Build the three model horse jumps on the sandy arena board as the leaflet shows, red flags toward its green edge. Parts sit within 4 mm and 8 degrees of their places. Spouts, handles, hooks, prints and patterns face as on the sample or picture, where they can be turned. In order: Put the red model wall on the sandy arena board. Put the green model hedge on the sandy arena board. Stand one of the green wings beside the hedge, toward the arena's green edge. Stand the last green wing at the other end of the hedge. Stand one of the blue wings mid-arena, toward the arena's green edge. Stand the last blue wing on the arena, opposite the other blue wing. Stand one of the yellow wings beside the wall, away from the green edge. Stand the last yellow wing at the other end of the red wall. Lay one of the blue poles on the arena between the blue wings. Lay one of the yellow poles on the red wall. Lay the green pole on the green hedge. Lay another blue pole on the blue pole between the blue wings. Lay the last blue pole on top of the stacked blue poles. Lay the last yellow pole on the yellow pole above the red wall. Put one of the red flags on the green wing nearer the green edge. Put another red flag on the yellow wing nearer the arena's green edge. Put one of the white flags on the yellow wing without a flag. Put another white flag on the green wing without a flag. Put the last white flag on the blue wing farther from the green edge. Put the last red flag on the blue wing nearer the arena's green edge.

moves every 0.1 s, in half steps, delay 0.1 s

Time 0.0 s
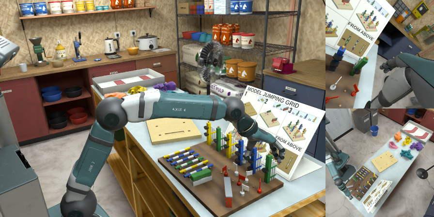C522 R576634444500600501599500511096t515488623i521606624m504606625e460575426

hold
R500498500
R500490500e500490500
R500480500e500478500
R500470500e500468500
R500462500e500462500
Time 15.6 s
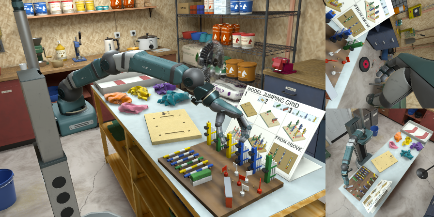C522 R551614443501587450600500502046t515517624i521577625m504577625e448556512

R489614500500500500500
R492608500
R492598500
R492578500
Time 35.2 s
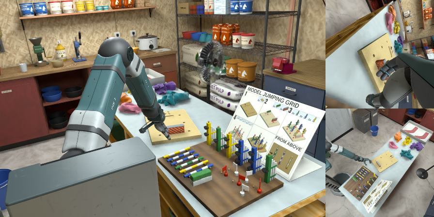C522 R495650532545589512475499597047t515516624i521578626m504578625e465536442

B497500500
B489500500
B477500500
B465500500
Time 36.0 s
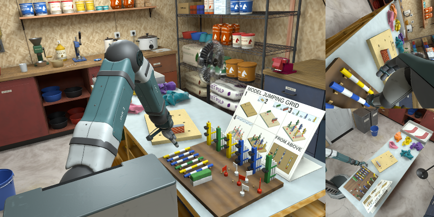C522 R505650512545589512475500597047t515516624i521578626m504578625e474536425

B433500500
B434500500
B437500500
B442500501
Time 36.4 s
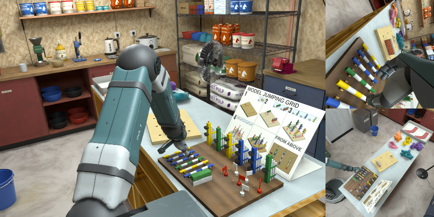C522 R517650486545589512475500597047t515516624i521578626m504578625e486536399

B448500501
B458500500
R500500503 B469500500
B481500500
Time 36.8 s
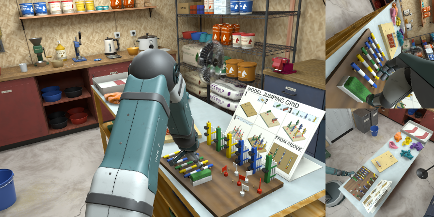C522 R526650467545589512474499597047t515516624i521578626m504578625e495536379

hold
hold
hold
hold
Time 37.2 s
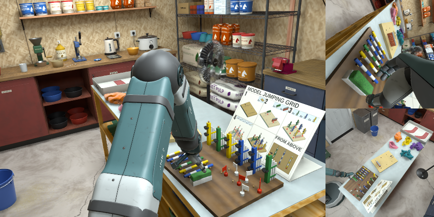C522 R527650465545589512474500597047t515516624i521578626m504578625e497536375

hold
hold
hold
R498514504
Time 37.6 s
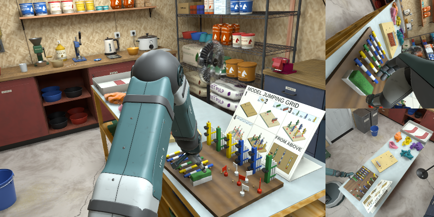C522 R527650465545589512474500597047t515516624i521578626m504578625e497536375

R497528506500498500500
R497536506
R498534504
R500534500
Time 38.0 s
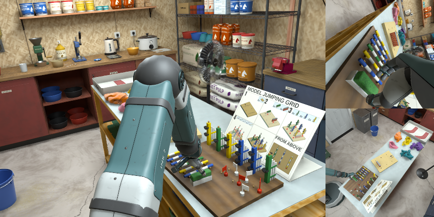C522 R526655466545589512474500597047t515516624i521578626m504578625e498539378

R499530499
R499520499
hold
R500500500
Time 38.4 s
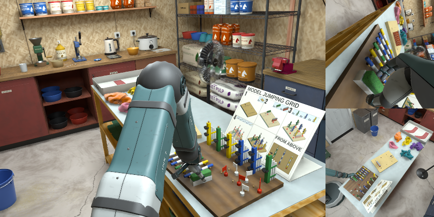C522 R526661466545589512474500596047t515516624i521578626m504578625e498543380

Rt500505500i500495500m500495500
hold
Rt500505500i500495500m500495500
Rt500504500i500494500m500495500
Rt500504500i500494500m500495500
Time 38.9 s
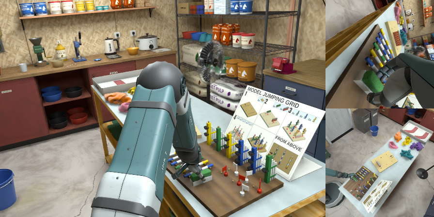C522 R526661466545589512474500596038t515520624i521573626m504573625e498543380

Rt500504500i500494500m500495500
Rt500504500i500494500m500495500
Rt500504500i500494500m500495500
Rt500504500i500494500m500495500
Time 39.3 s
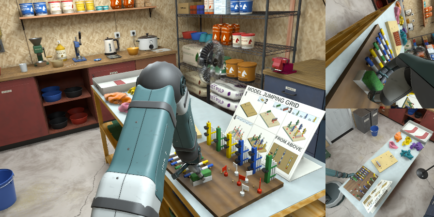C522 R526661466545589512474500596028t515524624i521566626m504567625e498543380

Rt500504500i500494500m499500500
Rt500502499i500498499m500499499
Rt500509498i500495498m500498499
Rt501514496i500491496m500495498
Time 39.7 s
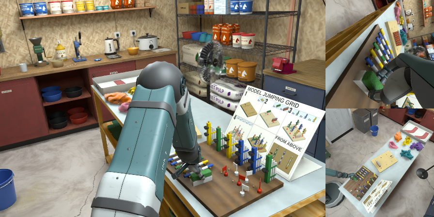C522 R526661466545589512474500596023t515526625i521562626m504565625e498543380

Rt501516496i500490497
Ri500490497m500494498
hold
hold
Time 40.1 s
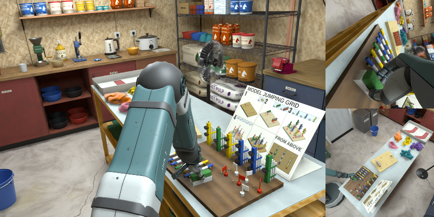C522 R526661466545589512474500596021t515527624i521562625m504564625e498543381

R503480500500500500500t501515496
R507460502
R528450504500504500500
R551448511500508500500
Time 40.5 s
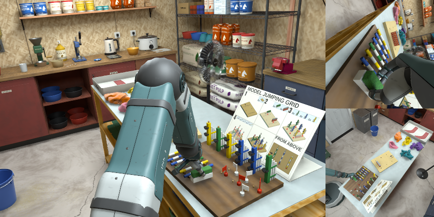C522 R527656466545588512474500597021t515527624i522561625m504564625e498540379

R569444516499512501500
R574444516499512501500
R567450511500510500500
R552462509500508500500
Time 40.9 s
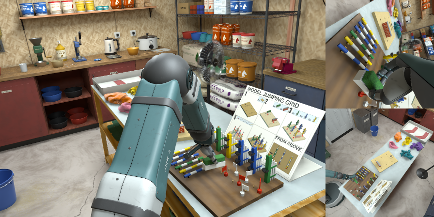C522 R541644469545589508482500598021t515527624i522561625m504564625e502538375

R530480505
hold
R501498499
hold
hold
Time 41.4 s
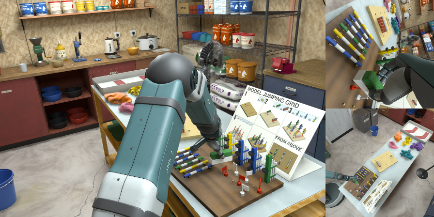C522 R546641470545589507485501599021t515527624i522561625m504564625e504538374

B503500500
B509500500
B517500500
B523500500
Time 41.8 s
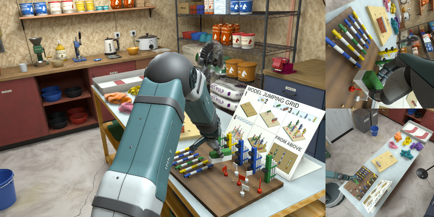C522 R545640471545589507484500599021t515527624i522561625m504564625e503537375

B529500500
B536500500
B542500500
B547500500
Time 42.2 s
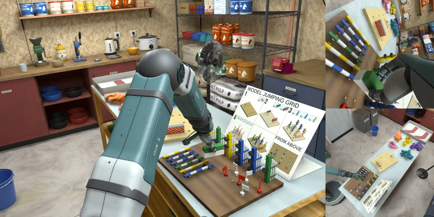C522 R540640483545589507484500599021t515527624i522561625m504564625e498537386

B552500499
B557500499
B561500499
B565500500
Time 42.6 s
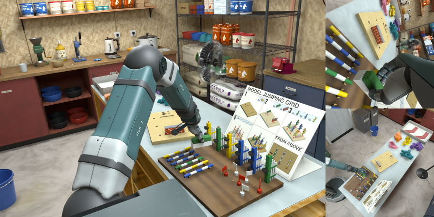C522 R532640501545589507485500599021t515527624i522561625m504564625e489537406

B568500500
B571500500
B573500500
B574500499
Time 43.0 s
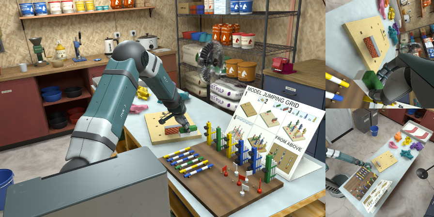C522 R519641527545589507485500599021t515527624i522561625m504564625e476537431

Ri499489497m501495499 B576500499
B575500499
B575500500
R500500500 B573500500
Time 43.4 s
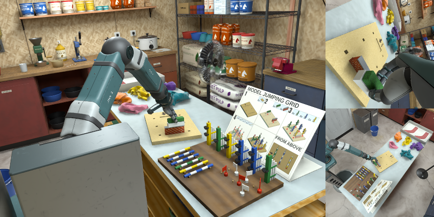C522 R504641559546589507485500599021t515527624i521561626m505564625e463537460

B572500500
B570500500
B567500499
B564500499
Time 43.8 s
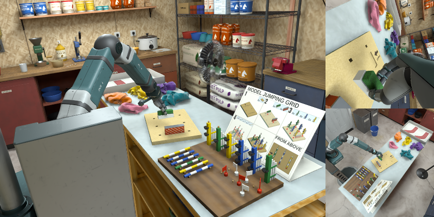C522 R493641583545589507485500599021t515527624i521561626m505564625e450538488

B559500500
B555500500
B550500500
B544500500
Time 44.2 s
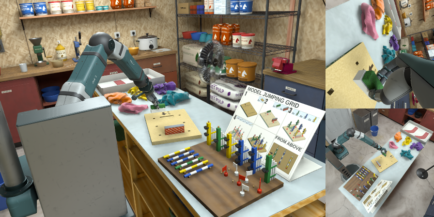C522 R481641608546589506485500599021t515527624i521561626m505564625e439538511

B539500500
B533500499
B527500499
B520500500
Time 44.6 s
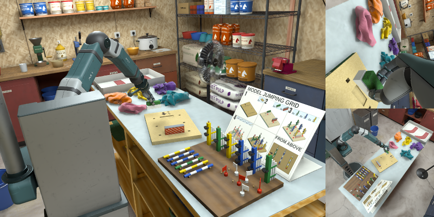C522 R474641623546589506485501599021t515527624i521561626m505564625e432538526

B513500500
B506500500
Rt502516496i499489496m500495498
hold
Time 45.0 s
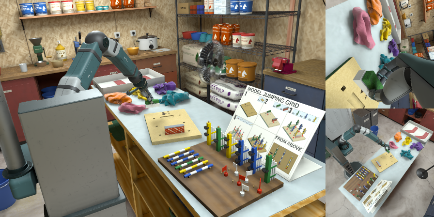C522 R472641627546589506485501599021t515527624i521561626m505564625e429538532

hold
hold
R524518502500504500500
R549536503501506499500
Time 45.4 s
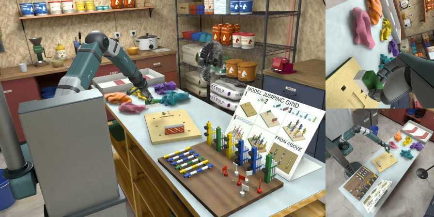C522 R473641627546589506485500599020t516527624i521561626m505564625e429538532

R571556506501508499500
R582562506501510499500
R572556504501508499500
R557542502501506499500
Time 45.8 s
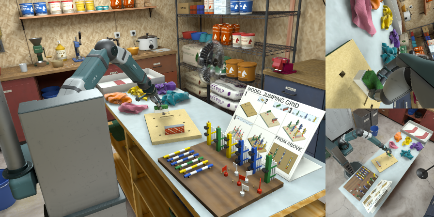C522 R488652628547588504492500600020t516527624i521561626m505564625e436547536

R531520501
hold
R501498499
R500500500500500500500
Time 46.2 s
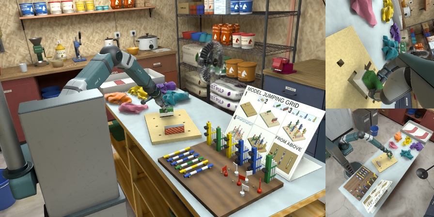C522 R493656628547588503494500600020t516527624i521561626m505564625e440553538

R500500500
R500500500
R500506500
R500514500499498499500
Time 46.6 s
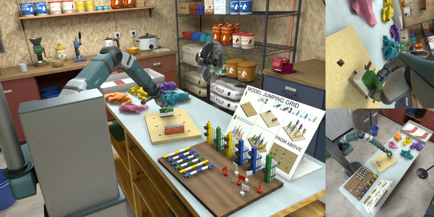C522 R494657628547588503494500600020t516527624i521561626m505564625e441553538

R500516500
R500516500
R500514500
R500512500
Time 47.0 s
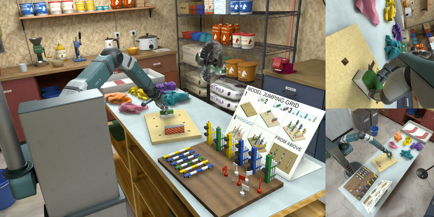C522 R494660628548588503493501600020t516527624i521561626m505564625e441555539

hold
hold
hold
hold
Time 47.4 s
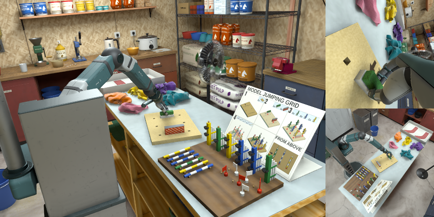C522 R494661628548588503493501600020t516527624i521561626m505563625e441556539

hold
R500502500
R499502501
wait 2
Rt501512497i500492497m500497499
Rt500504499i500497499m500499499
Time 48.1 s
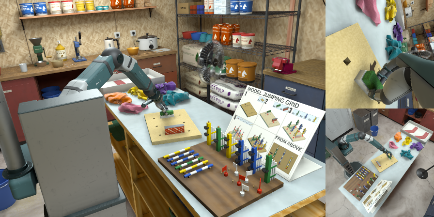C522 R494661628548588503493500600020t516527624i521561625m505563625e441556539

Rt500499500i500501500m500501500
Rt500497500i500503500m500503500
R500502500t500495500i500505500m500505500
Rt500493500i500512500m500508500
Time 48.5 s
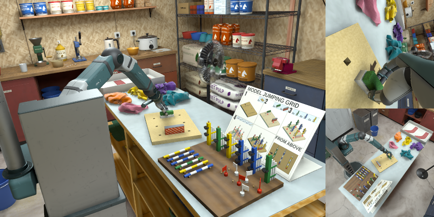C522 R493661628548588503493501600025t515524624i521563625m505565625e441556539

Rt500496500i500509500
Rt500499500
R500496500t500502500i500501500
R500484500
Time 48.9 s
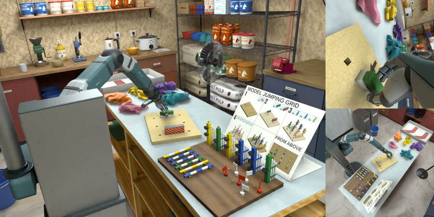C522 R494662628548588503493501600038t515519624i521573625m505572625e441557539

R500472500
R500466500
R500470500
R500482500
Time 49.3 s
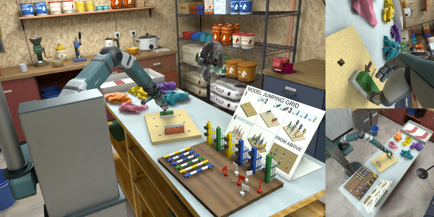C522 R494657628548588503493500600036t515521624i521573626m505573625e441554538

hold
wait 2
Rt500499500i500501500m499499500
Rt500492502i499509502m500491496
Rt500480501i497522501m500479480
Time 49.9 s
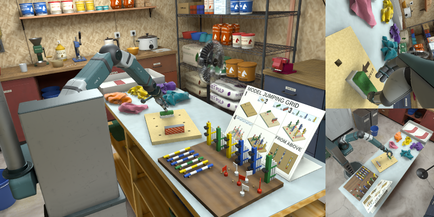C522 R494655628548588503493501600037t515521624i521573626m504572625e440552538

Rt500475500i495525499m502473461
Rt500475497i495523496m502481456
Rt500483497
Rm500498490
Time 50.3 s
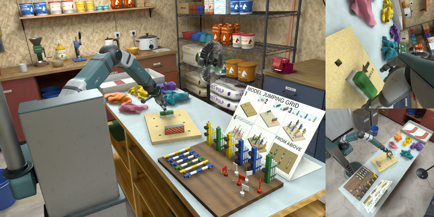C522 R494655628548588503493501600060t515497625i516599625m506544588e440552538

Rm500500496
Ri500501500
hold
Rt500501500i500498501
R506496486500504503500t500512502i500482502
R520492465500510506500t500513502i500489502
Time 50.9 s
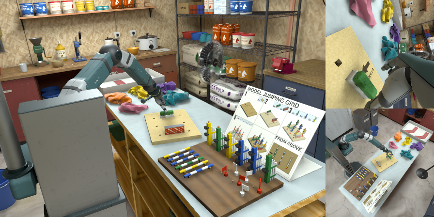C522 R494655628548588503493501600072t515488623i515606624m506544574e440552538

R536486439500516506500t500515501i500487500
R547482418500520508500t500511500i500490500
R555478406501526510500t500509500i500490500
R561478398501528510500t500510500i500489500
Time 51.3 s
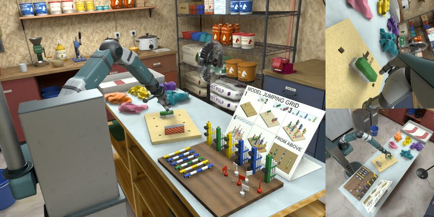C522 R500652617544590498504500600047t515504625i515588626m506543574e443547532

R564478395500530511500t500510500i500489500
R564478395500530511500t500509500i500489500
R564476395501530510500t500509500i500494500
R565476394501532510500t500500499
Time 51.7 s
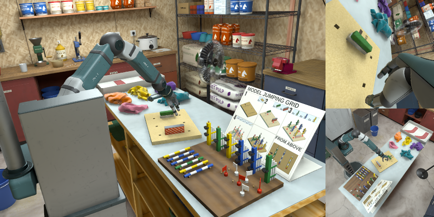C522 R512648596535593490525501597029t515515625i515575626m506543574e447539522

R565476394501532510500t500503499i500493499m500500499
R564478392501532510500t500504500i500498500m500501500
R564478392501534510500t500504500m500500501
R565478391504534510500t500501500i500501500m500500501
